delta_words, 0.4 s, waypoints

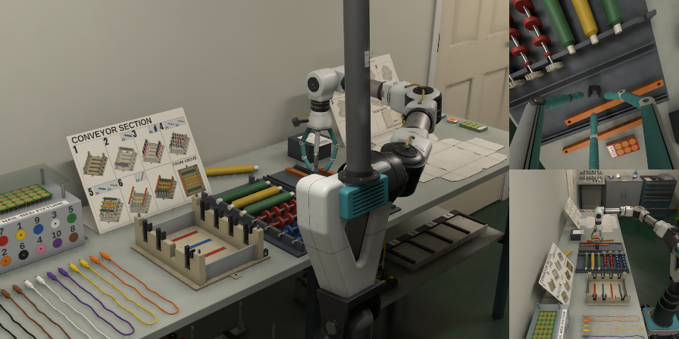R 208 946 2226, 0 100 0, 18 0 98, 47, tips 0 -30 200, 26 15 200, -26 15 200. Base. Camera 1033, 0 39 92, 100 -1 0

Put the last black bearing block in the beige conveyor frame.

R left 2 down 11 away 1 cw 1 close 1t500501500i499499500m500500500 B500500500
